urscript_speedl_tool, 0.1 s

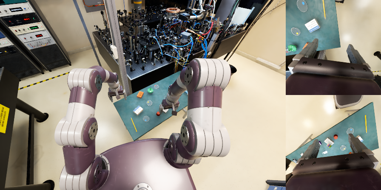R 173 644 352, 0 100 0, -98 0 -20, 94. L -191 656 464, 0 100 0, -98 0 -20, 94. Base. Camera 918, 0 79 61, 100 0 0

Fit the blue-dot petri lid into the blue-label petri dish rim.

speedl(in_tool([0.000, 0.000, 0.000, 0.00, 0.00, 0.00]), a=5) # right
rq_move(0) # right
speedl(in_tool([0.000, 0.000, 0.000, 0.00, 0.00, 0.00]), a=5) # left
rq_move(0) # left
set_base([0.032, -0.241, 0.54])
